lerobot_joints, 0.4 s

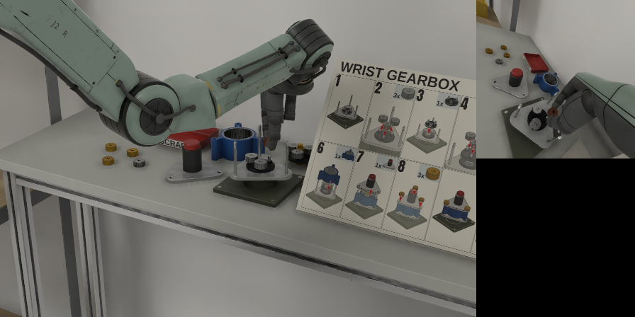R joints 10 33 69 35 -86 -55, 720 19 104, -6 9 -99, 65 76 3, 7, tips 19 36 148, 21 74 150, 8 52 81, -13 49 72. Torso joints 692. Camera -399 -909 708, 68 61 -41, 67 -74 0
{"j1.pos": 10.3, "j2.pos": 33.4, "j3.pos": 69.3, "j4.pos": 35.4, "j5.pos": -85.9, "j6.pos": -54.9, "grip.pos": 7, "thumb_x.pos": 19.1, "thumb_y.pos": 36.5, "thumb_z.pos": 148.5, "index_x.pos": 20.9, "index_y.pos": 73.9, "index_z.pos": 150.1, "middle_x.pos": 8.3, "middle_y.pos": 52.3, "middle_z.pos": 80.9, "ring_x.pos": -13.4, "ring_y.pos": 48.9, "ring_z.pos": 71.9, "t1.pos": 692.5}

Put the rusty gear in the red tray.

{"j1.pos": 9.6, "j2.pos": 34.3, "j3.pos": 73.4, "j4.pos": 35.1, "j5.pos": -89.7, "j6.pos": -51.4, "grip.pos": 0, "thumb_x.pos": 19.9, "thumb_y.pos": 44.3, "thumb_z.pos": 146.7, "index_x.pos": 22.0, "index_y.pos": 66.2, "index_z.pos": 148.0, "middle_x.pos": 8.4, "middle_y.pos": 53.4, "middle_z.pos": 76.7, "ring_x.pos": -13.4, "ring_y.pos": 49.9, "ring_z.pos": 68.8, "t1.pos": 692.5}
